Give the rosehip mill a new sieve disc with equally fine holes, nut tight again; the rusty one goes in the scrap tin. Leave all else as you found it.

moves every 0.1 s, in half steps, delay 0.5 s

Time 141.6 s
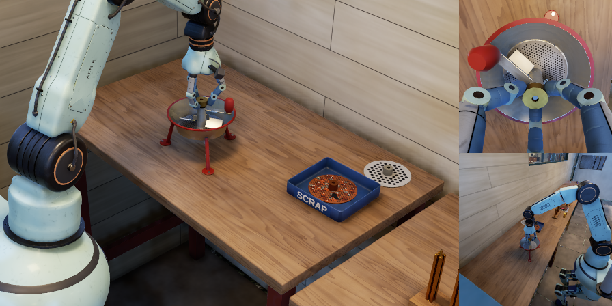C534 R488741670500600500400500500025t500479646i518510646m483510646e445637607

R498498500500616500500
R498498500502616500500
R498498500502618500500
R498498500500618500500
R498498500500616500500
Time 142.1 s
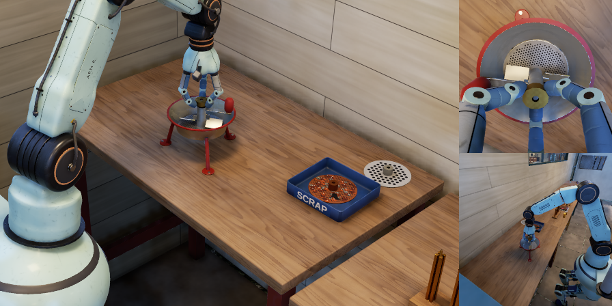C534 R488741670501600500433500574024t500479646i518510646m484510646e445637607

R498498500500614500500
R498498500500616500500
R498498502500618498500
R498498502500618498500
R498498502502616500500
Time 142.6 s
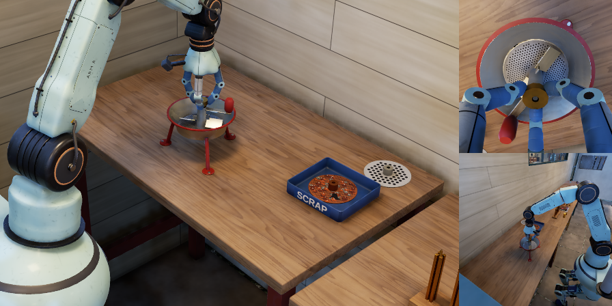C534 R488741670500600500544500590024t500479646i518510646m483510646e445637607

R500498502502610500500
R500498502500582500500
R500498502500554500500
R500498502500540498500t500524487m529480477
R500498502500536498500
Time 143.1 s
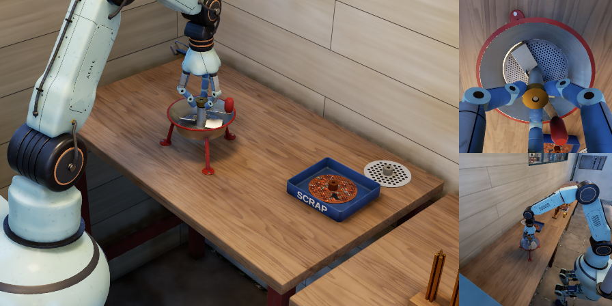C534 R488741670500600500599500511024t500480645i518510646m483511646e445637607

R500498502500536500500
R500498502500538500500
R500498502500538500500
R500498502502536500500i469485478m529480478
R500498502502536500500
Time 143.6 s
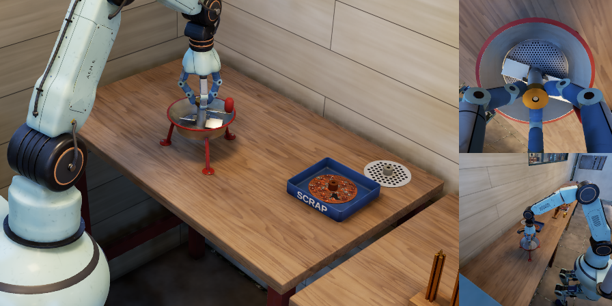C534 R488741670500600500591500458024t500480645i518510646m483510646e445637607

R500498502500536498500i467487478m527478478
R500498502500538498500
R500498502500536500500i467489478m526475478
R500498502500528500500
R500498502500518500500i466490478m525474478
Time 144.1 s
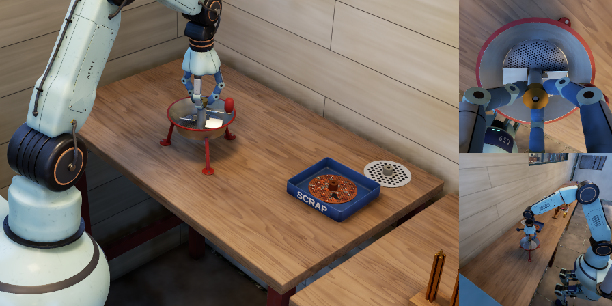C534 R488741670500600500568500427024t500480645i519508646m485513646e445637607

R500498500500514500500
R500498500500512500500i465491478m525473478
R500498500500512500500
R500498500500514500500m524472477
R500498502500514500500
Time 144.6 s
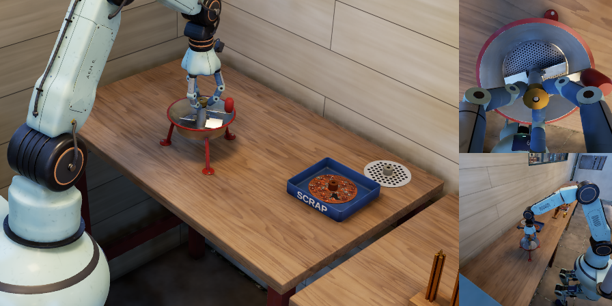C534 R488741670500600500548500412024t500480645i519507646m485514646e445637607

R500498502500514500500i464492477m524471477
R500500500500498500500
Ri464494478m524470477
hold
hold
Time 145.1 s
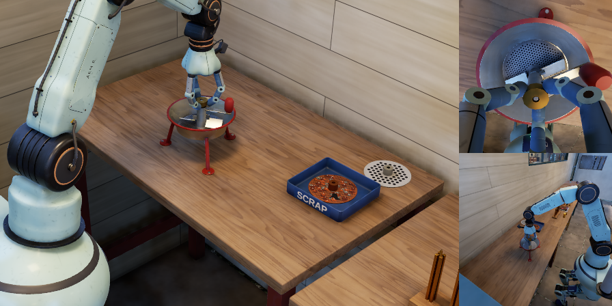C534 R488741670500600500538500408024t500480645i519507646m485514646e445637607

Rt501523488i464494478m523470477
Rt501517492i473496486m522480484
Rt500505498i491499497m506493497
Rt500499500i501500500m499501500
Rt500497500i502501500m497501500
Rt500495500i504503500m494502500
Rt500482500i513510500m483506500
Rt500484501i513511500m483506500
Rt500489500i509508500m488504500
